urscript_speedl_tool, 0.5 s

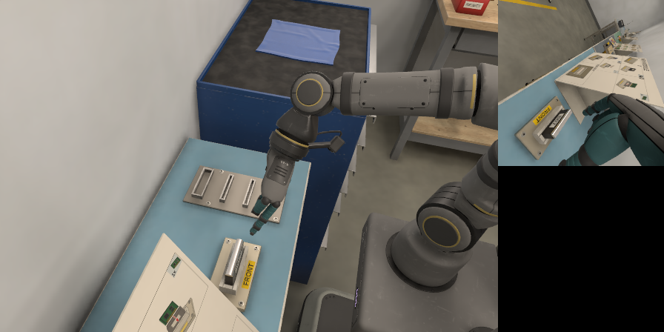R 43 505 384, -28 95 17, -29 9 -95, 61, tips 13 -10 103, 13 89 104, 6 36 62. Camera 662, 3 72 69, 100 -4 0

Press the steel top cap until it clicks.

speedl(in_tool([0.004, -0.008, -0.025, -0.06, -0.06, 0.02]), a=5)
rq_move(65)
set_thumb([0.000, 0.000, 0.000])
set_index([0.000, 0.000, 0.000])
set_middle([0.000, 0.000, 0.000])
